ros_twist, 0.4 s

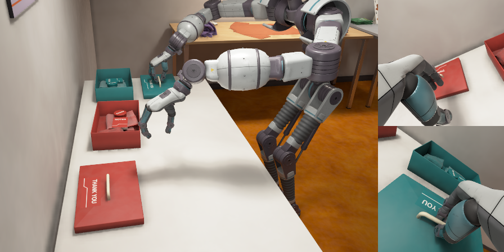R 706 -381 54, 0 -1 -100, 98 -18 0, 6, tips 21 42 153, 30 67 155, 6 70 154. L 928 437 173, 9 1 -100, -99 -12 -9, 62, tips 21 -17 153, 30 -99 155, 6 -99 155. Base. Camera 1205 1530 789, -30 -83 -47, -94 33 2

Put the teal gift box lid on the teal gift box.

right_twist: {linear: {x: 0.000, y: 0.000, z: 0.044}, angular: {x: 0.00, y: 0.00, z: 0.00}}
right_gripper: {position: 0.000}
right_thumb: {thumb_x: 0.003, thumb_y: 0.037, thumb_z: -0.011}
right_index: {index_x: -0.001, index_y: -0.026, index_z: -0.008}
right_middle: {middle_x: 0.000, middle_y: -0.008, middle_z: -0.004}
left_twist: {linear: {x: 0.000, y: 0.000, z: 0.000}, angular: {x: 0.00, y: 0.00, z: 0.00}}
left_gripper: {position: 0.062}
left_thumb: {thumb_x: 0.000, thumb_y: 0.000, thumb_z: 0.000}
left_index: {index_x: 0.000, index_y: 0.000, index_z: 0.000}
left_middle: {middle_x: 0.000, middle_y: 0.000, middle_z: 0.000}
cmd_vel: {linear: {x: 0.000, y: 0.000}, angular: {z: 0.000}}
